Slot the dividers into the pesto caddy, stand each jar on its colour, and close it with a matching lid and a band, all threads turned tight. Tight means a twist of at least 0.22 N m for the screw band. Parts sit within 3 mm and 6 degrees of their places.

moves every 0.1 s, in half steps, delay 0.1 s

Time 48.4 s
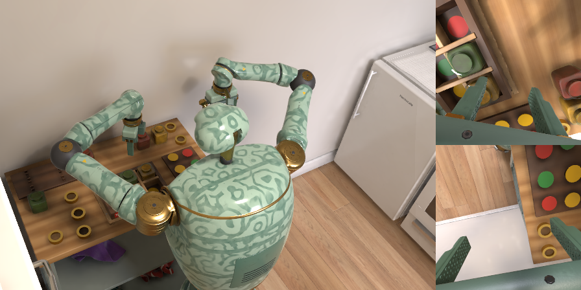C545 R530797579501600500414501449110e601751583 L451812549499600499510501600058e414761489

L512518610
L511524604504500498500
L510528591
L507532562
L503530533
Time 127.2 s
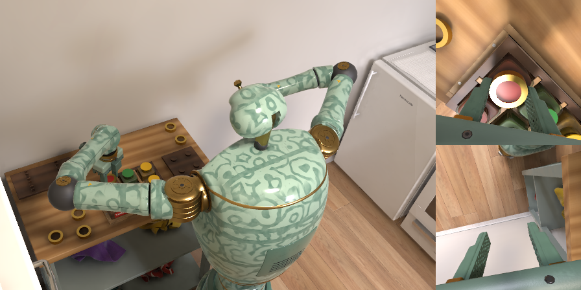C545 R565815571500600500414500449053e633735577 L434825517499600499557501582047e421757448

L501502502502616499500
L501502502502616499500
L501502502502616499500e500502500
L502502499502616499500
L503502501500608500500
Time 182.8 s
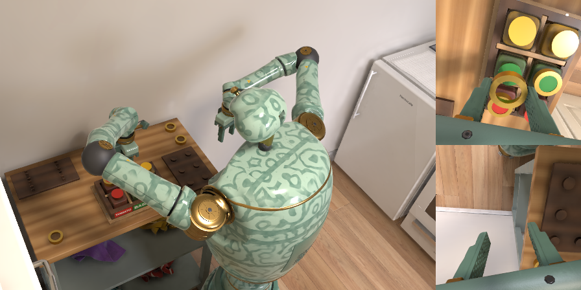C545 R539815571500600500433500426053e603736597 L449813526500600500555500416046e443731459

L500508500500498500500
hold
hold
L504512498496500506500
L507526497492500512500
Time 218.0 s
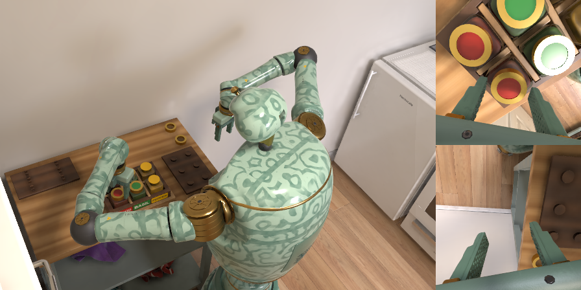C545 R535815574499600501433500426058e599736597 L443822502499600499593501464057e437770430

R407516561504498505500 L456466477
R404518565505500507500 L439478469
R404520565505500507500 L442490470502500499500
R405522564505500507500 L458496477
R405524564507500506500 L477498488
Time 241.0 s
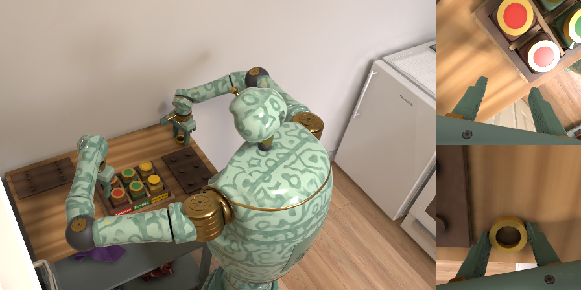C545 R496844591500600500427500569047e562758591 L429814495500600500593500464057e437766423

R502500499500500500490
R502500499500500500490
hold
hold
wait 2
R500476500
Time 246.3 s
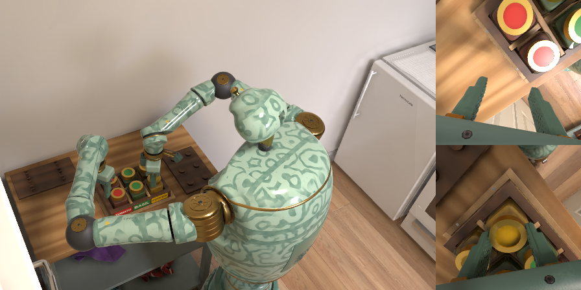C545 R474825521501600500501500400047e528744561 L429814494500600500593500464057e437766423

R500502500500608500500
R500502500500612500500
R500502500500612500500
R500502500500612500500
R500502500500614500500e503520507
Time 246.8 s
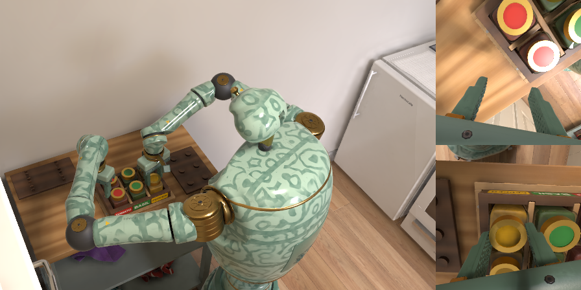C545 R474825521501600501424501435047e528745561 L429814494500600500593500464057e437766423

R500502500500614500500
R500502500499612503500
R499502498499612503500
R497502499500614500500
R497502499500614500500
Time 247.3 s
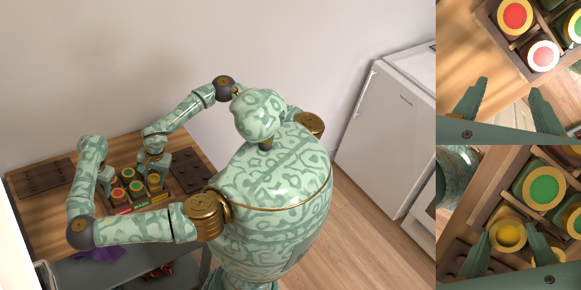C545 R475826521501600501404500529047e529749563 L429814494500600500593500464057e437766423

R497502499499612503500
R497502499499612503500
R498502501499612503500
R496502502501612502500
R496502502501614502500e504528505
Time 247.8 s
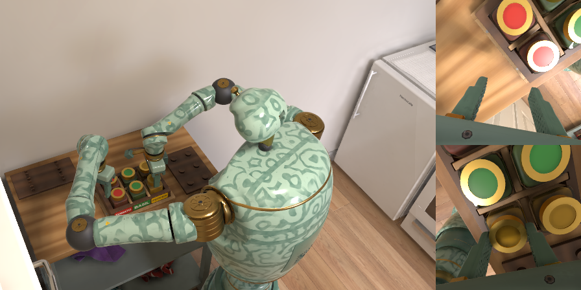C545 R475826521501600501473499596047e529753564 L429814494500600500593500464057e437766423

R496502502501614502500
R496502502499612503500
R496502502501612502500
R497502503501614502500
R497502503501614502500
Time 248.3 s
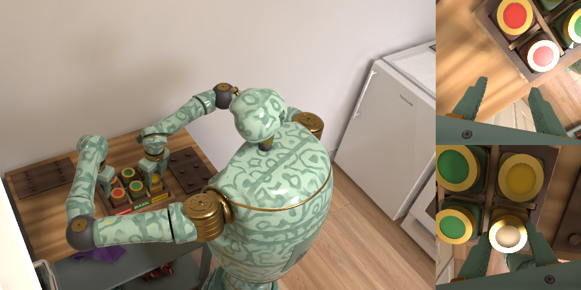C545 R475826521501600501566499575047e530759564 L429814494500600500593500464057e437766423

R497502503501612502500
R497502503501612502500
R497504503501614502500
R498504505499614503500
R500504504499614503500e506534500
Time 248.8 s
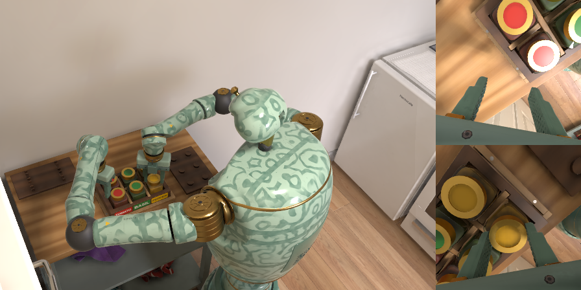C545 R474826521501600501599499485047e531764564 L429814494500600500593500464057e437766423

R500502504501612502500
R500504504503612501500
R500504504501606502500
R500502504501570502500
hold
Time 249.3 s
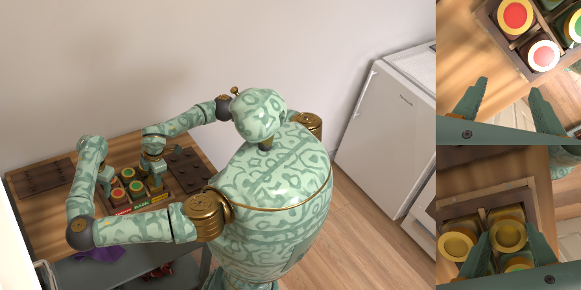C545 R474826521501600500542500409047e532772563 L429814494500600500593500464057e437766423

R499502503503506501500
hold
hold
R500502504500500500511
hold
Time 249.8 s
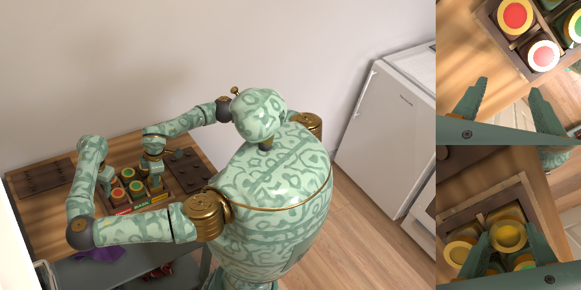C545 R474826521501600500531500405047e532773563 L429814494500600500593500464057e437766423

hold
hold
R502498499503494501500
R502500499501456502500
R501500497500414500500
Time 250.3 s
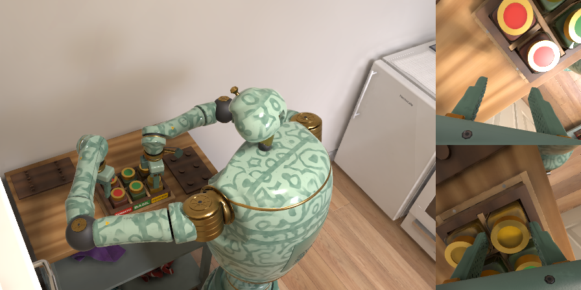C545 R474826521501600501532501405058e532772563 L429814494500600500593500464057e437766423

R500498500500390500500e495478504
R500498500500386500500
R502498499500386500500
R502498499500386500500
R501498497500386500500
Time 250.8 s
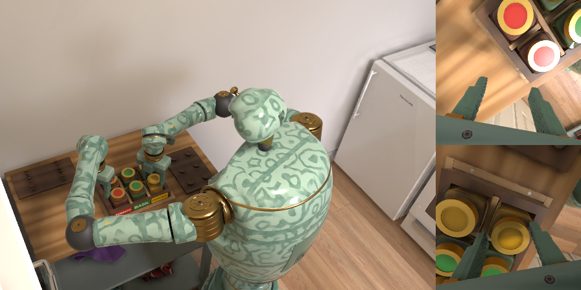C545 R474826521500600501594500467058e532767564 L429815494500600500593500464057e437766423

R500498500500388500500
R500500500500388500500
R500500500500386500500
R502498499500386500500
R502498499500386500500
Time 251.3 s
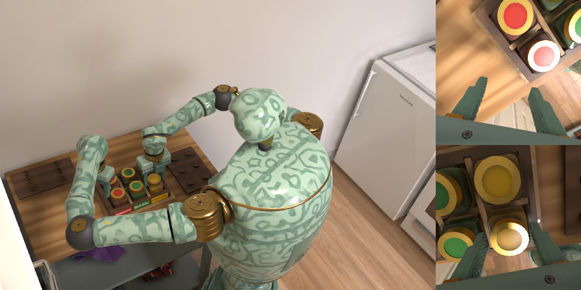C545 R474827521501600501578499563058e530760564 L429815494500600500593500464057e437766423

R500498500500386500500
R500498500500386500500
R500498500500388500500
R502500499500388500500
R501500497500386500500
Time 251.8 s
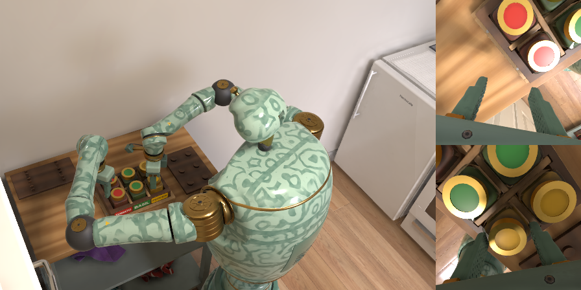C545 R474826521501600501486499599058e529753564 L429815494500600500593500464057e437766423

R502500499500386500500
R500498500500386500500
R500498500500386500500e499492498
R500498500500388500500
R502500499500394500500
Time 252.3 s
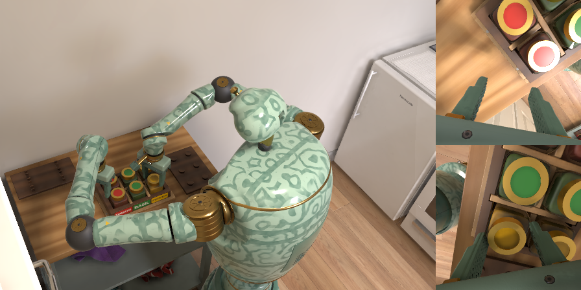C545 R474826521500600501408500540058e529749562 L429815494500600500593500464057e437766423

R502500499500432500500
R502498499500474500500
hold
hold
R500500500500500500460
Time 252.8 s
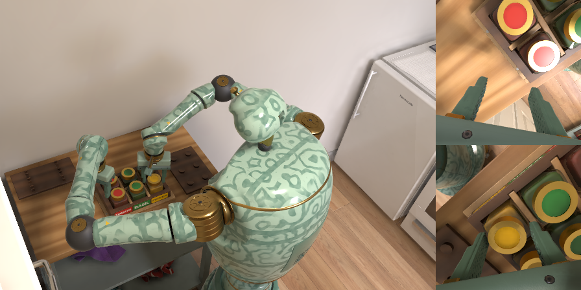C545 R474826521500600501400500490058e529748562 L429814494500600500593500464057e437766423

R500500500500500500460
R500500500500500500460
R500500500500500500490
R500500500500500500490
R500500500500500500490
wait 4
R500500500500544500500
R500500500500590500500
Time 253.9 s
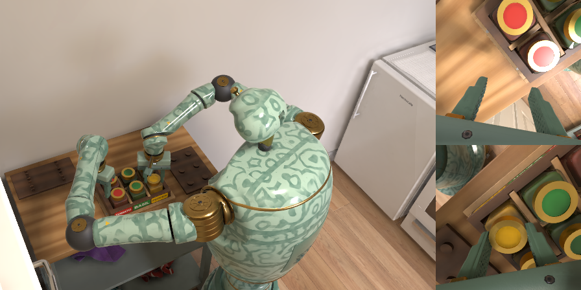C545 R474826521500600501400500493047e529748562 L429814494500600500593500464057e437766423

R500500500500610500500
R500500500500610500500
R500500500498612501500
R500500500498612501500
R498500501501612502500e504524505
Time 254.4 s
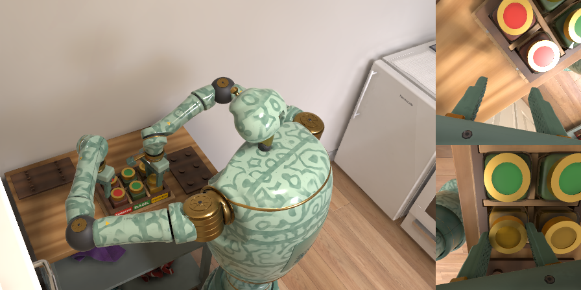C545 R474826521501600501438500579047e529751563 L429814494500600500593500464057e437766423

R498500501501612502500
R498500501501610502500
R498500501500610500500
R498500501500612500500
R498500501501612502500
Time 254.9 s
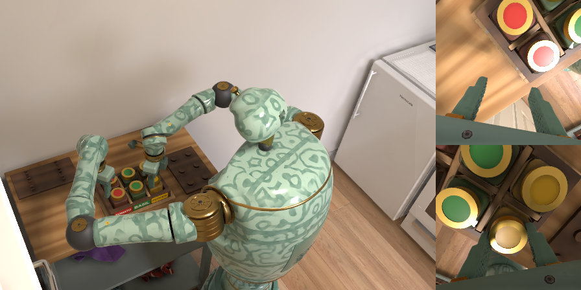C545 R474827521501600501532499595047e530756564 L429814494500600500593500464057e437766423

R499500503501612502500
R499500503501612502500
R499500503500612500500
R499500503500610500500
R499502503501612502500
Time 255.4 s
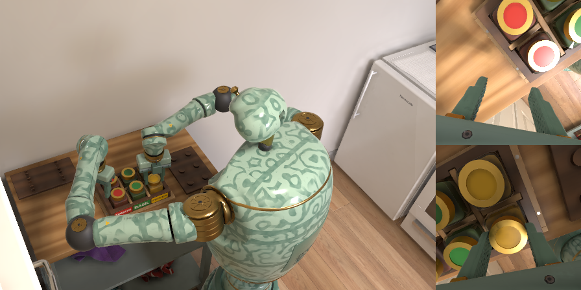C545 R474827521501600501597499523047e531761564 L429814494500600500593500464057e437766423

R499502503501612502500e506534500
R499502503501612502500
R499502503501612502500
R498500501501612502500
R496500502501608502500
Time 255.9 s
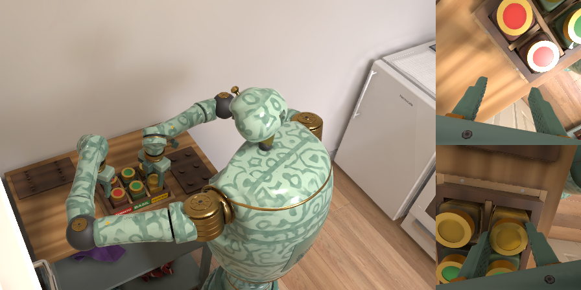C545 R475827521501600501573500432048e532769564 L429814495500600500593500464057e437765423

R496500502501570502500
R497500503501528502500
hold
R500500504500504500500
R500500504500502500500
R500500504500494500500
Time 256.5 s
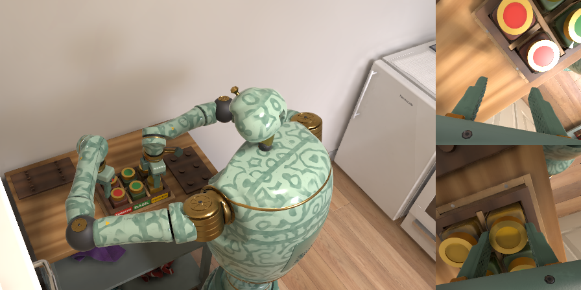C545 R474827521501600500541500409047e532772563 L429814494500600500593500464057e437765423

R500500504500486500500
R499500503503486501500
R499500503503492501510
hold
hold
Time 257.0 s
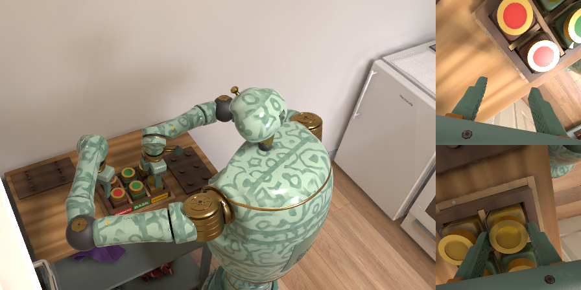C545 R474827521501600501547500412057e532772563 L429814494500600500593500464057e437766423

hold
hold
R501500497500500500500
hold
hold
hold
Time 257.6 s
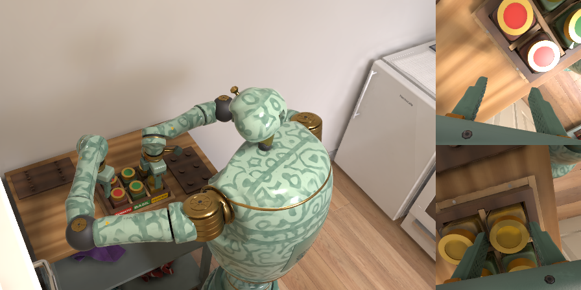C545 R474827521501600501547500412057e532772563 L429815494500600500593500464057e437765423

R502474499
R503448503
R519426514
R540422529
R565432546
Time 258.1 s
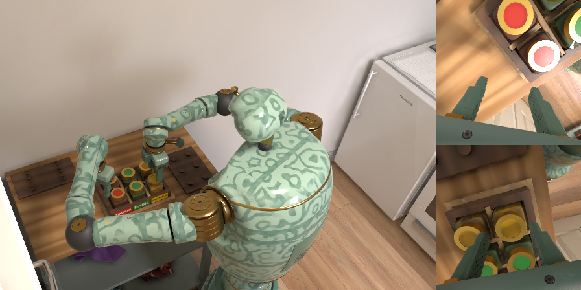C545 R476816523500600501547501412057e533766566 L429815494500600500593500464057e437765423

R584450560
R595468566
R597476570
R597484570
R599490569500500500500
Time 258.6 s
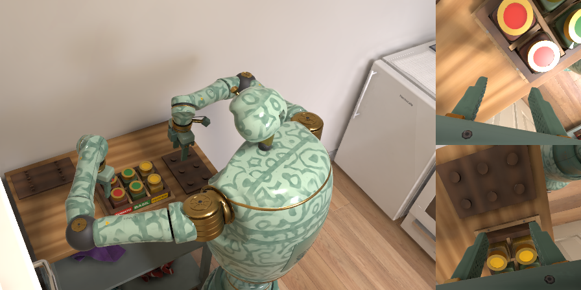C545 R498805539500600501547501412057e550760584 L429815495500600500593500464057e437766423

R599494569
R599496571
R597498570
R590502564
R574502551
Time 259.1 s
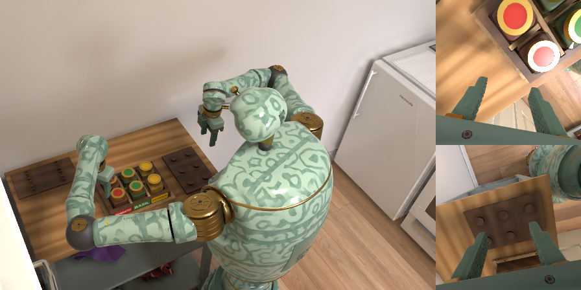C545 R523804557499600500547501412057e579759597 L429814495500600500593500464057e437766423

R552502536
R527502519
hold
hold
hold
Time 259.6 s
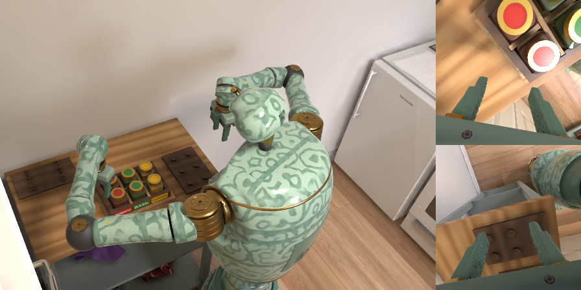C545 R532805563500600500547500412057e594758599 L429814494500600500593500464057e437766423

hold
hold
hold
hold
hold
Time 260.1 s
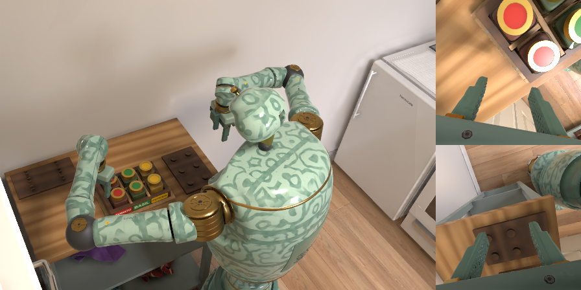C545 R532805563500600500547500412057e594758599 L429814495500600500593500464057e437765423

hold
hold
hold
hold
hold
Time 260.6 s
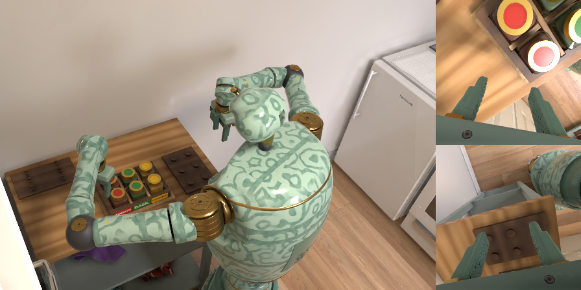C545 R532805563500600500547500412057e594758599 L429814495500600500593500464057e437765423

done
